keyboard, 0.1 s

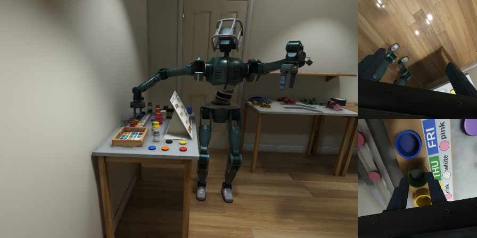R -327 462 1559, 0 100 -1, 100 0 -5, 33. L 605 139 1104, 1 100 0, -76 0 -65, 110. Base. Camera 1299, 1 29 96, 100 -2 0

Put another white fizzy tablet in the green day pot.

R> z2
